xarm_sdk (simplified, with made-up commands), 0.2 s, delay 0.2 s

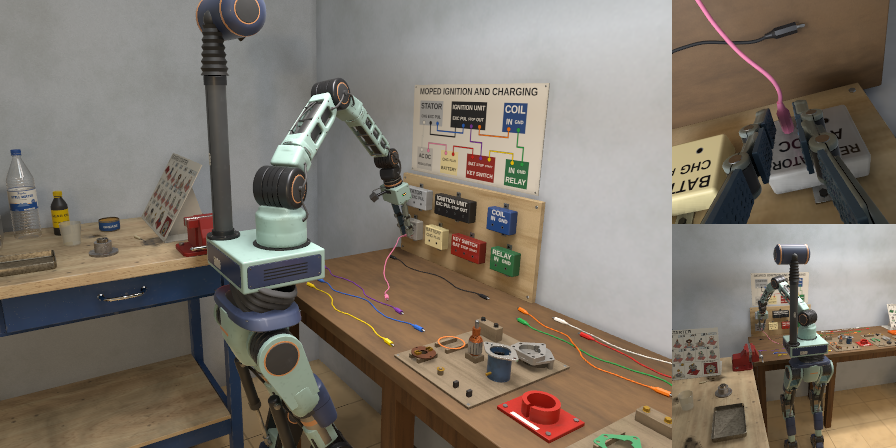R 636 241 111, 34 0 -94, 0 100 0, 21. Base. Camera -521 -1186 599, 50 83 -25, 86 -52 0
arm.set_servo_cartesian([635.7, 240.6, 111.1, 180.0, 20.1, 179.7])
arm.set_gripper_position(131)
base.move(0.0, 0.0, 0.0)

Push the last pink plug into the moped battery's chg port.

arm.set_servo_cartesian([601.7, 203.4, 181.5, 180.3, 20.1, 169.4])
